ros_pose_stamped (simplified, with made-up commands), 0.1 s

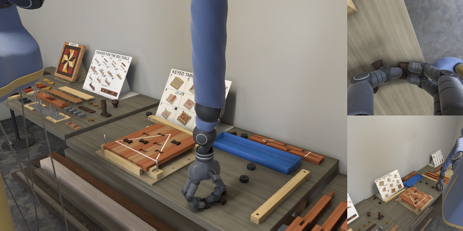R 148 -773 14, 0 -1 -100, -63 78 -1, 10, tips 0 -18 159, 15 15 160, -15 14 160. Base. Camera -776 -992 724, 88 31 -37, 32 -95 -2
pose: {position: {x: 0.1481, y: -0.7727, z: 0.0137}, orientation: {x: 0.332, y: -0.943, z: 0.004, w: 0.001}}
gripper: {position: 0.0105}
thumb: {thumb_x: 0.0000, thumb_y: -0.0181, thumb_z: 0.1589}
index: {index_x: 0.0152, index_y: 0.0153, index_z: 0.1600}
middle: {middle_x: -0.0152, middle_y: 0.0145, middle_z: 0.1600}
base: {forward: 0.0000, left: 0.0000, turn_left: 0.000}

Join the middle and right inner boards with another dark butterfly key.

pose: {position: {x: 0.1481, y: -0.7726, z: 0.0137}, orientation: {x: 0.332, y: -0.943, z: 0.004, w: 0.001}}
gripper: {position: 0.0000}
thumb: {thumb_x: 0.0000, thumb_y: -0.0031, thumb_z: 0.1498}
index: {index_x: 0.0152, index_y: 0.0034, index_z: 0.1540}
middle: {middle_x: -0.0152, middle_y: 0.0025, middle_z: 0.1540}
